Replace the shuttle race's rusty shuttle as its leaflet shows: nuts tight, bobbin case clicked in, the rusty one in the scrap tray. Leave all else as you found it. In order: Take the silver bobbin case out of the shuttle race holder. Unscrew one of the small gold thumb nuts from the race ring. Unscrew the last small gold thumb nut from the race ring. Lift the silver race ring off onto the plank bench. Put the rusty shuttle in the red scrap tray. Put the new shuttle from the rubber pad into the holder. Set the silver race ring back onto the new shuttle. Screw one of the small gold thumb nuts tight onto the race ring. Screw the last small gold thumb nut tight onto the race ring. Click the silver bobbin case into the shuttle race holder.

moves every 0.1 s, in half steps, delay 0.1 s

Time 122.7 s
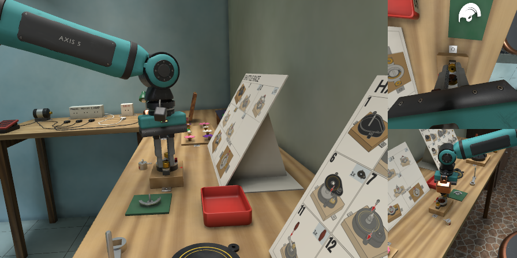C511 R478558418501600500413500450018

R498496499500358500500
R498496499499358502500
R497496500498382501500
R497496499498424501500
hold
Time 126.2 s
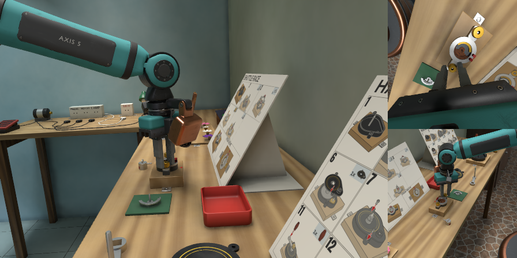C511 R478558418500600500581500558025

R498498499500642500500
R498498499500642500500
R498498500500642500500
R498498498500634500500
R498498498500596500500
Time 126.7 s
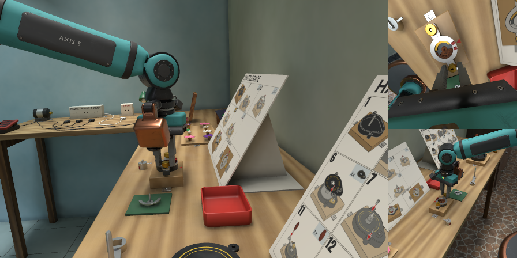C511 R478558418500600500593500464025

R497496499500554500500
hold
R499496498500506500475
R499498498
hold
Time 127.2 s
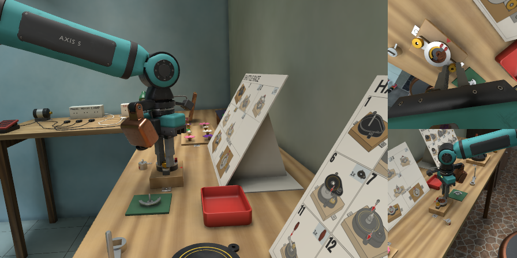C511 R478558418500600500582500443018

hold
R497498500500492500500
R497498500500456500500
R497498499500412500500
R497498499500380500500
R497498499500366500500
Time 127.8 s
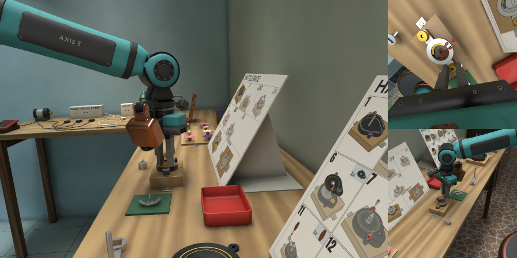C511 R478558418500600500597500478018

R498498499500362500500
R498498498500360500500
R498498500500358500500
R498498499500358500500
R498498499500358500500
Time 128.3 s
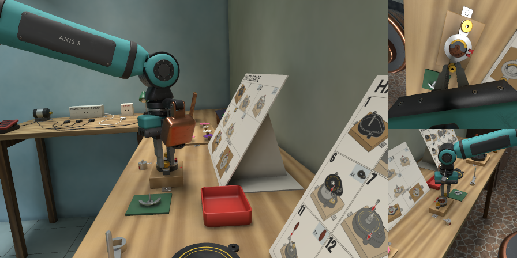C511 R478558418500600500572500569018

R497498500500358500500
R497498499498358501500
R497498499498358501500
R498498498500360500500
R498498498500360500500
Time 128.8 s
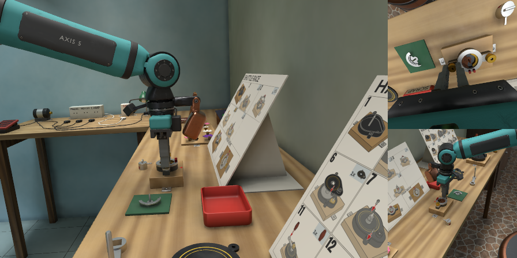C511 R478558418500600500481500598018

R496498499500360500500
R496498498500358500500
R497498498500358500500
R496498499500358500500
R497498499500358500500
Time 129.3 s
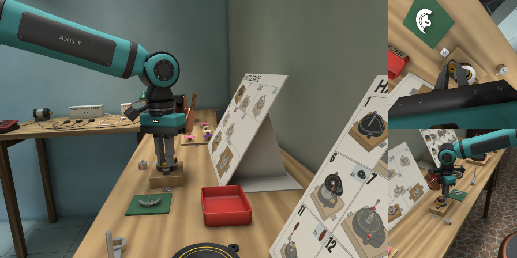C511 R478558418500600500407500537018

R497498499500358500500
R498498498500358500500
R498498498498360500500
R498498498498360500500
R498498499498360499500
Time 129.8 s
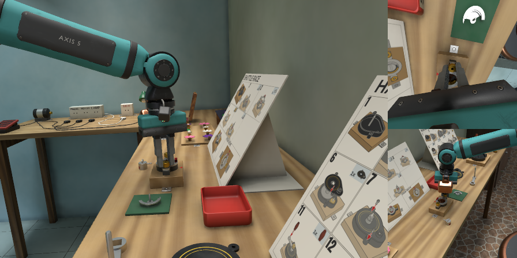C511 R478558418500600500419500442018

R498498499500358500500
R499498499500366500500
R497498499498402501500
R497498499
hold
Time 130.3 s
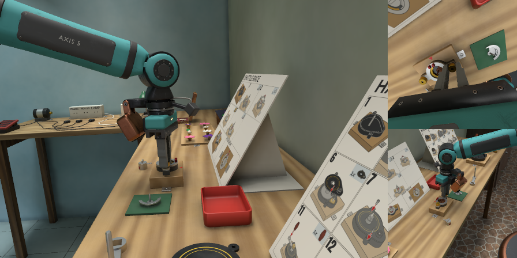C511 R478558418500600500485500401018

R498498498500494500500
hold
hold
hold
R498498498500500500510
R498498498500500500507
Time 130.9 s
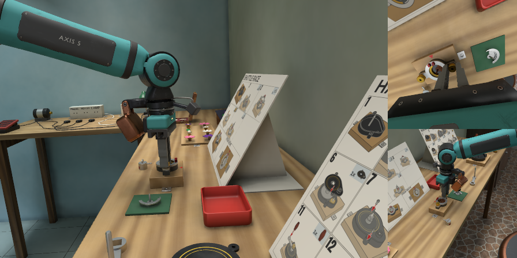C511 R478558418500600500488500401026

hold
hold
R498496498500524500500
R498496500500566500500
R498498500500606500500
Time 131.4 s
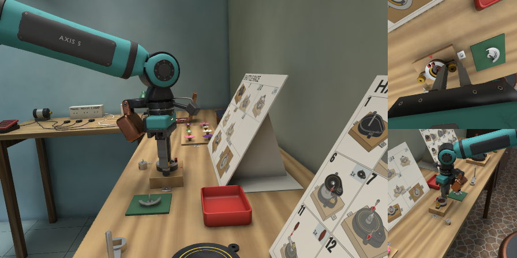C511 R478558418500600500476500403025

R498498499500628500500
R497498499499638498500
R499496498502640499500
R499496499501640499500
R498496499501640498500
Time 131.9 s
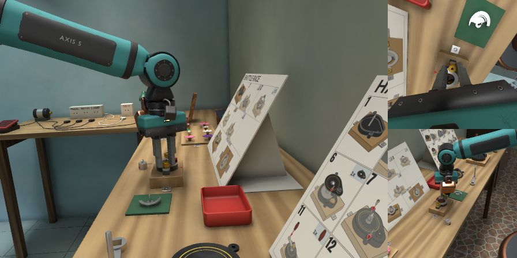C511 R478558418500600500407500463025

R498498499501642498500
R498498500500642498500
R498498498500642500500
R498496498500642500500
R497496499502642499500
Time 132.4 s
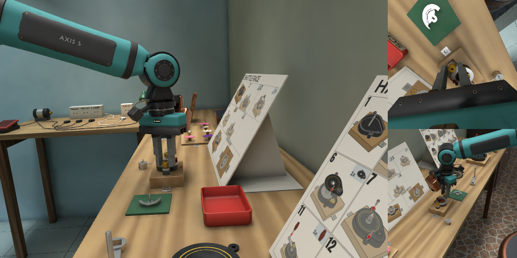C511 R478558418500600500419500558025

R497498500502640499500
R497498497501640499500
R497498498500640500500
R498496499500642500500
R498496500500642500500
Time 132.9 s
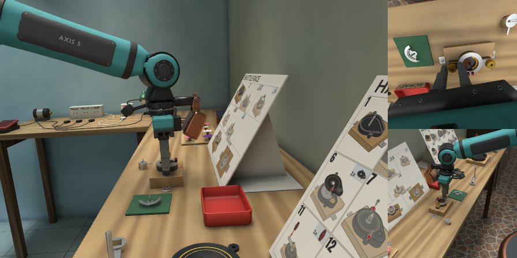C511 R477558418500600500505500600025

R498498498500642500500
R498498499500642500500
R497498499500642500500
R499496498500640500500
R498496499500640500500
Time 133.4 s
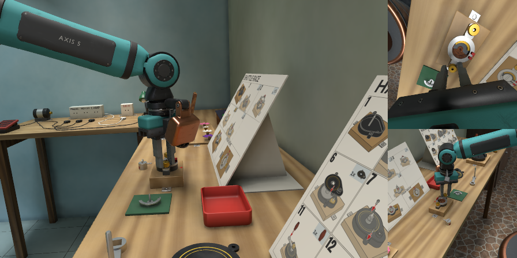C511 R477558418500600500587500550025

R498496499500640500500
R498498499500642500500
R498498500500642500500
R498498498500618500500
R498498499500576500500
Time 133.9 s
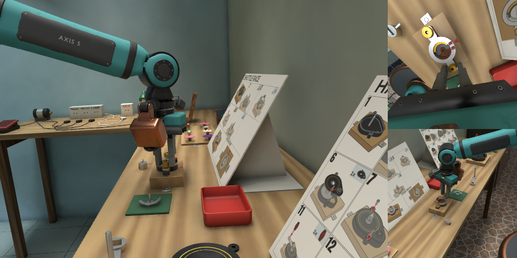C511 R478558418501600500590500456025

hold
hold
R499496498500502500475
hold
hold
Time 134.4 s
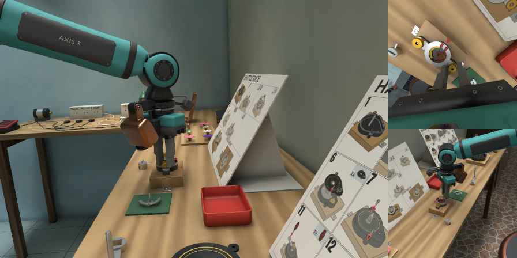C511 R478558418500600500582500443018

hold
R497496500500476500500
R497496500500434500500
R497496499500394500500
R497496499500370500500
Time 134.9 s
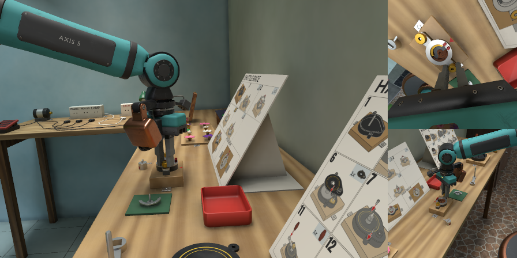C511 R478558418500600500595500468018

R497496499500362500500
R498496498500360500500
R498496500500360500500
R498496499498360499500
R498496499498358499500
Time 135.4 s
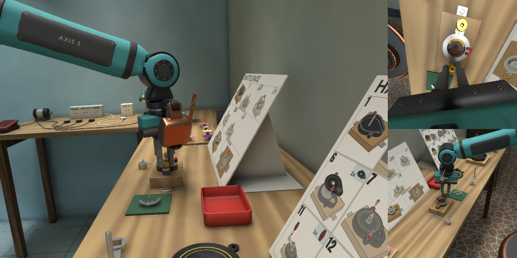C511 R478558418500600500579500561018

R498496499500358500500
R497496500500358500500
R497496499500358500500
R497496499500358500500
R498496498498360500500
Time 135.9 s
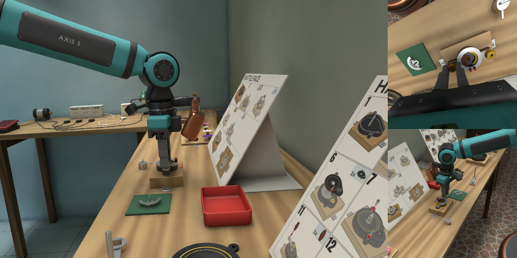C511 R478558418500600500490500600018

R496496498498360500500
R496496499500360500500
R496496498500358500500
R497496497500358500500
R497496500498358501500
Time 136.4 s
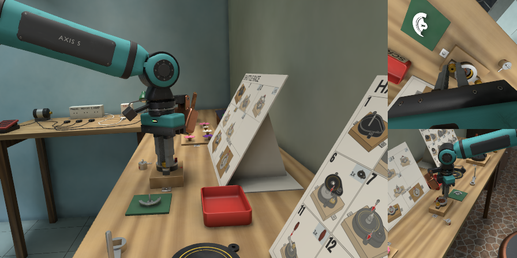C511 R478558418500600500411500546018

R497496499498358501500
R498496499498358501500
R498496498500358500500
R498496498500358500500
R498496499500360500500
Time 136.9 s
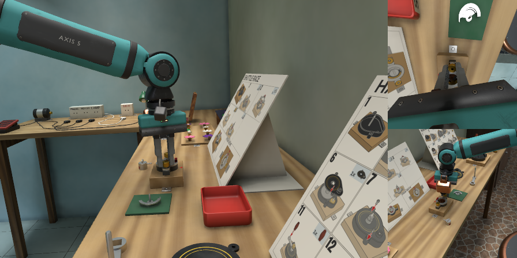C511 R478558418500600500413500450018

R498496499500360500500
R499496499500360500500
R497496500498382501500
R497496499498424501500
hold
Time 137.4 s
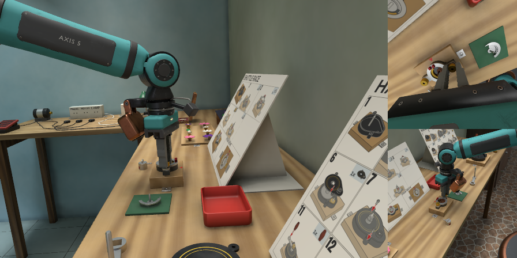C511 R478558418500600500483500401018

hold
hold
hold
R498496498500500500510
R498496498500500500507
hold
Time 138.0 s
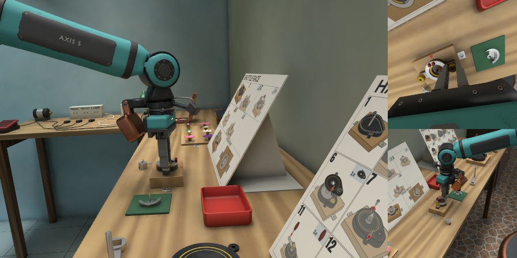C511 R478558418500600500488500401028

hold
R498498498500508500500
R498498498500544500500
R498498498500586498500
R498498498500620498500
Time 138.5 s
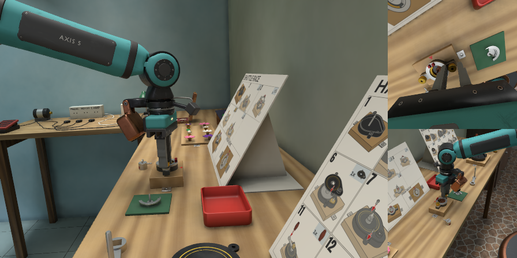C511 R478558418500600500469500405025

R497498499500634500500
R497498499502640499500
R499498498502640499500
R498496499501642498500
R498496499501642498500
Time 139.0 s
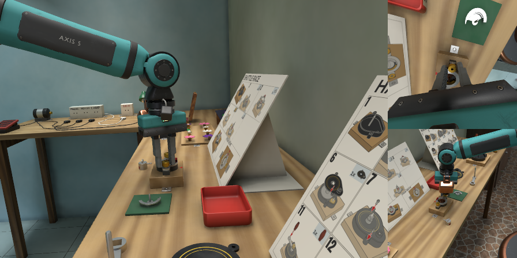C511 R478558418500600500404500472025

R498496499500642500500
R498498500500642500500
R498498498502640500500
R497498499501640497500
R497496499501640497500
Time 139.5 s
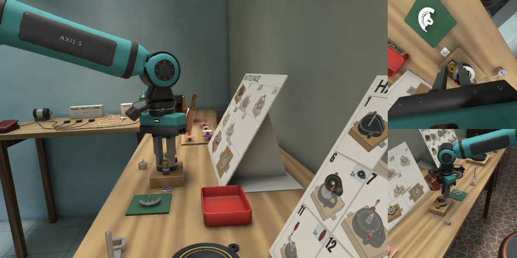C511 R478558418500600500425500566025

R497496500500642500500
R498496499500642500500
R498498499500642500500
R499498498500642500500
R498498498500642498500
